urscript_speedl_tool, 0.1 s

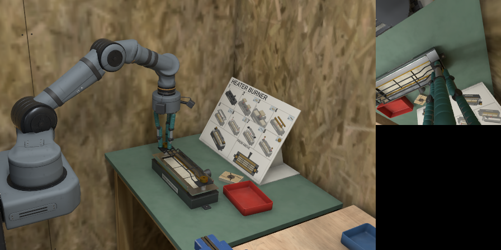R -58 726 1477, 0 100 0, -70 0 72, 24. Base. Camera 826, 1 40 92, 100 -3 0

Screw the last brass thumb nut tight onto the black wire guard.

speedl(in_tool([0.000, 0.000, 0.000, -0.01, 0.00, 0.19]), a=5)
rq_move(187)
set_base([0.000, 0.000, 0.00])
